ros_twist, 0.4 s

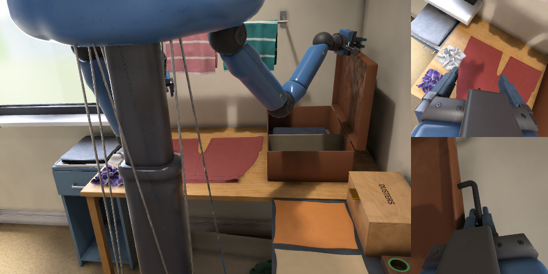R 607 -706 1267, 62 -77 -14, -1 -19 98, 16. L 489 145 1106, 57 21 -80, 34 -94 0, 94. Base. Camera -977 -333 1516, 91 18 -38, 16 -98 -8

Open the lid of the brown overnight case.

right_twist: {linear: {x: -0.002, y: -0.024, z: -0.008}, angular: {x: 0.01, y: 0.01, z: 0.00}}
right_gripper: {position: 0.015}
left_twist: {linear: {x: 0.000, y: 0.000, z: 0.000}, angular: {x: 0.00, y: 0.00, z: 0.00}}
left_gripper: {position: 0.094}
cmd_vel: {linear: {x: 0.000, y: 0.000}, angular: {z: 0.000}}
